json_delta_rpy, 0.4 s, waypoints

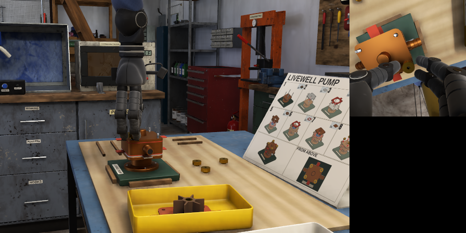R 529 -12 136, 1 0 -100, -57 -82 0, 28, tips 0 -26 177, 15 24 178, -15 25 178. Base. Camera 152 -927 331, 47 87 -16, 88 -47 1

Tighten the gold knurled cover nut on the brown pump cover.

{"arm": {"position": {"x": -1.7, "y": 1.4, "z": -0.2}, "rotation": {"roll": 0.0, "pitch": 0.1, "yaw": 44.7}, "thumb": {"thumb_x": 0.0, "thumb_y": -0.1, "thumb_z": 0.0}, "index": {"index_x": 0.0, "index_y": 0.1, "index_z": -0.1}, "middle": {"middle_x": 0.0, "middle_y": 0.1, "middle_z": -0.1}}}
